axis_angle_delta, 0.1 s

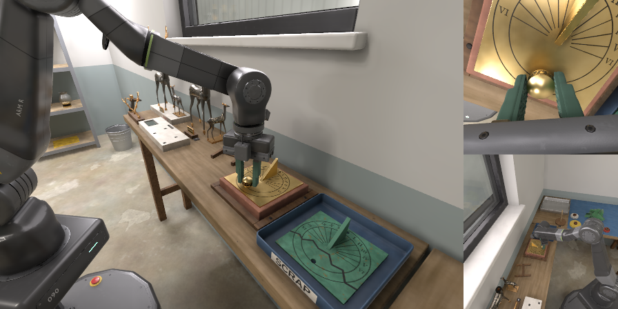R 587 170 63, 0 0 -100, 96 -29 0, 29. Camera 626 -292 383, -15 87 -47, 99 15 -3

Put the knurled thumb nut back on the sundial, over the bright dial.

position: 0.0 0.0 -0.1; rotation: 0.00 0.00 -1.00 20.5; gripper: 1.9
